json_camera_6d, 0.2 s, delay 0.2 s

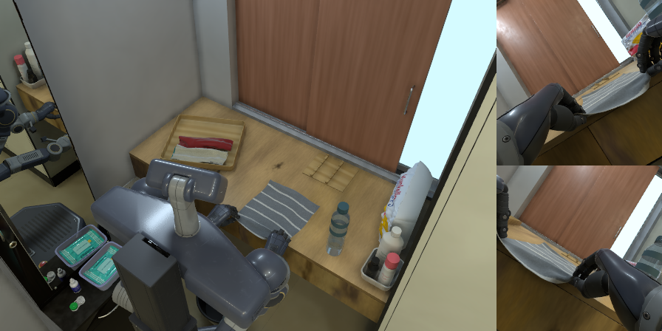R 112 280 1708, 27 -4 96, 32 -94 -13, 0, tips 17 46 121, 22 59 126, 4 55 124, -13 51 122, -28 53 109. L -47 207 1780, 59 13 80, -45 87 19, 0, tips 14 -38 125, 19 -50 125, 3 -49 126, -13 -47 121, -27 -49 109. Base. Camera 2235, -1 -70 -72
{"right": {"position": [0.112, 0.280, 1.708], "rotation": [-0.910, -0.338, 0.238, 0.315, -0.940, -0.130], "gripper": 0.000, "thumb": [0.017, 0.046, 0.121], "index": [0.022, 0.059, 0.126], "middle": [0.004, 0.055, 0.124], "ring": [-0.013, 0.051, 0.122], "little": [-0.028, 0.053, 0.109]}, "left": {"position": [-0.047, 0.207, 1.780], "rotation": [0.672, 0.473, -0.570, -0.452, 0.872, 0.190], "gripper": 0.000, "thumb": [0.014, -0.038, 0.125], "index": [0.019, -0.050, 0.125], "middle": [0.003, -0.049, 0.126], "ring": [-0.013, -0.047, 0.121], "little": [-0.027, -0.049, 0.109]}, "base": [0.000, 0.000, 0.000]}

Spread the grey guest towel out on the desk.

{"right": {"position": [0.105, 0.288, 1.701], "rotation": [-0.910, -0.340, 0.237, 0.319, -0.940, -0.124], "gripper": 0.000, "thumb": [0.018, 0.061, 0.114], "index": [0.020, 0.043, 0.120], "middle": [0.005, 0.050, 0.122], "ring": [-0.013, 0.051, 0.122], "little": [-0.028, 0.053, 0.109]}, "left": {"position": [-0.052, 0.214, 1.775], "rotation": [0.673, 0.472, -0.570, -0.456, 0.871, 0.182], "gripper": 0.001, "thumb": [0.018, -0.069, 0.112], "index": [0.020, -0.033, 0.119], "middle": [0.005, -0.040, 0.122], "ring": [-0.013, -0.047, 0.121], "little": [-0.027, -0.049, 0.109]}, "base": [0.000, 0.000, 0.000]}
